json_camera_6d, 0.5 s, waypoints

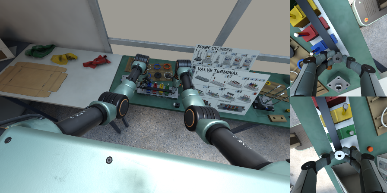R 204 -46 833, 0 50 86, 42 -78 46, 16, tips 0 -17 145, 12 16 146, -12 16 146. L -17 -79 852, 0 51 86, -69 63 -37, 15, tips 0 16 145, 12 -16 146, -12 -16 146. Base. Camera 788, 0 -50 -86
{"right": {"position": [0.204, -0.046, 0.833], "rotation": [-0.906, -0.365, 0.215, 0.423, -0.783, 0.456], "gripper": 0.016, "thumb": [0.000, -0.017, 0.145], "index": [0.012, 0.016, 0.146], "middle": [-0.012, 0.016, 0.146]}, "left": {"position": [-0.017, -0.079, 0.852], "rotation": [0.725, 0.594, -0.348, -0.688, 0.626, -0.367], "gripper": 0.015, "thumb": [0.000, 0.016, 0.145], "index": [0.012, -0.016, 0.146], "middle": [-0.012, -0.016, 0.146]}, "base": [0.000, 0.000, 0.000]}

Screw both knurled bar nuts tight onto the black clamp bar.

{"right": {"position": [0.202, -0.048, 0.834], "rotation": [-0.002, -0.865, 0.503, 1.000, -0.004, -0.002], "gripper": 0.001, "thumb": [0.000, 0.006, 0.133], "index": [0.012, -0.003, 0.139], "middle": [-0.012, -0.004, 0.138]}, "left": {"position": [-0.018, -0.081, 0.853], "rotation": [-0.316, 0.818, -0.481, -0.949, -0.273, 0.159], "gripper": 0.000, "thumb": [0.000, -0.008, 0.133], "index": [0.012, 0.003, 0.138], "middle": [-0.012, 0.004, 0.138]}, "base": [0.000, 0.000, 0.000]}
